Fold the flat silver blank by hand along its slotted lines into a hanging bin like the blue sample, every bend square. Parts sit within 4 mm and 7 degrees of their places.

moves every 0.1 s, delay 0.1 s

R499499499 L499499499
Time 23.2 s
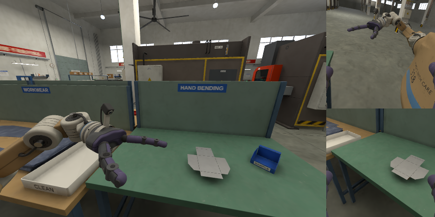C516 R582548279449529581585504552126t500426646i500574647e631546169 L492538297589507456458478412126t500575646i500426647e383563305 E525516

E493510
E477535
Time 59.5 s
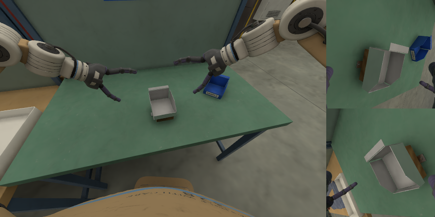C550 R526566348434569529560572464126t500425646i500574646e607533290 L460574344561568539557427537126t500574646i500426647e378545286 E503550

hold
hold
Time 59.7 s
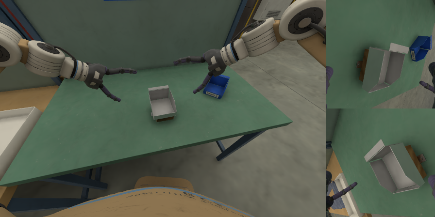C550 R526566348434569529560572464126t500425646i500574646e607533290 L460574344561568539557427537126t500574646i500426647e378545286 E503550

done
